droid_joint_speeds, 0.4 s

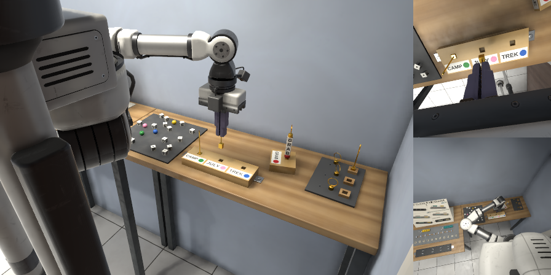R joints -69 95 85 129 82 91 112, 611 27 919, -1 0 -100, 15 -99 0, 2. Torso joints 617. Base. Camera 50 -386 1323, 66 54 -52, 63 -77 -1

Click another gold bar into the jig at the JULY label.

[0.01, -0.07, 0.15, 0.02, 0.14, -0.07, -0.01, 1.00, 0.000, 0.000, 0.000, 0.000]
